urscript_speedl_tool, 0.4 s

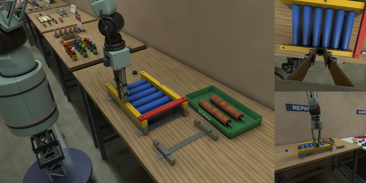R -128 601 930, 1 100 0, 47 -1 -88, 30. Base. Camera 715, -5 54 84, 100 10 0

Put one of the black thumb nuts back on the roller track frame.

speedl(in_tool([-0.001, 0.001, 0.001, 0.01, -0.01, 1.52]), a=5)
rq_move(255)
set_base([0.000, 0.000, 0.000])
